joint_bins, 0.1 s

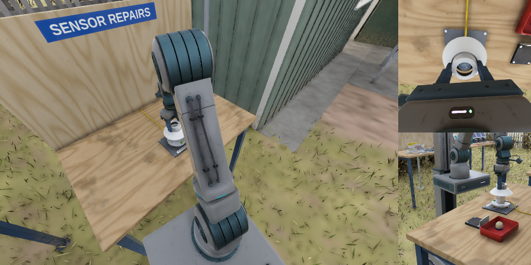R joints 4 25 -7 108 4 47 -35, 529 -83 128, 0 0 -100, 36 -93 0, 58. Torso joints 545. Base. Camera -9 108 695, 57 -35 -74, -53 -85 0

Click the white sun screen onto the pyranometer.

126 129 126 129 130 126 138 100 128 128 128 128
